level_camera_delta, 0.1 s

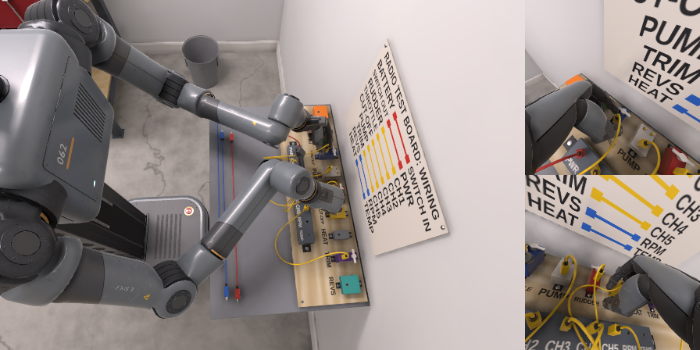R 219 790 255, 9 99 11, 97 -6 -22, 6, tips 17 31 124, 25 63 125, 6 44 75, -13 41 67. L 230 782 423, 40 79 -48, -47 -27 -84, 10, tips 17 -28 124, 25 -65 125, 6 -45 75, -13 -40 67. Base. Camera 850, 5 92 38, 100 -5 0

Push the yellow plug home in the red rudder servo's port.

R493499500500500500499t500500500i500499500m500500501r500500501 L500500500500500500499t500500500i500500500m500501500r500500500 B500500500
